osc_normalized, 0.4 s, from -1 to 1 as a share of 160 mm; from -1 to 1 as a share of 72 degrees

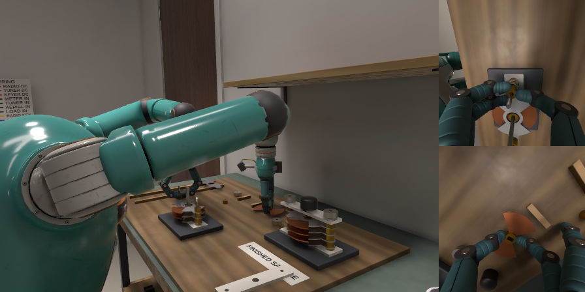R 583 -15 31, 0 0 -100, 66 75 0, 50, tips 0 -19 146, 12 84 142, -12 13 147. L 352 82 72, -12 0 -99, 99 -8 -12, 5, tips 0 14 130, 12 -9 131, -12 -9 130. Base. Camera 40 -736 346, 47 87 -15, 87 -48 -4

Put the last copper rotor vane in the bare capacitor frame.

[-0.044, 0.009, 0.116, 0.006, -0.001, 0.035, 0.45, 0.000, 0.019, -0.005, 0.000, 0.000, 0.000, 0.000, 0.000, 0.000, 0.000, -0.001, 0.024, 0.000, 0.000, 0.000, 0.86, 0.000, 0.038, 0.007, 0.000, -0.043, 0.019, 0.000, -0.044, 0.018, 0.000, 0.000, 0.000]
